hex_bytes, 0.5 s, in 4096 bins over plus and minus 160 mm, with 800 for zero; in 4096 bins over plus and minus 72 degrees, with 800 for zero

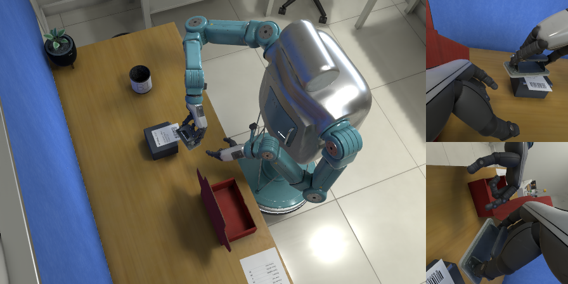R -4 1427 702, -41 86 -28, 57 0 -82, 46, tips 15 5 126, 15 88 127, 6 44 67. L 103 1463 670, -46 66 59, 78 -1 62, 49, tips 15 -3 124, 15 -90 126, 6 -44 74. Base. Camera 1600, 5 90 42, 100 -6 0

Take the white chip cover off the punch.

86780B7AB7FD8047F3ABE80E8477E78127B97E780080D7F58008008008008008007D9800800800800800800800800800800800800
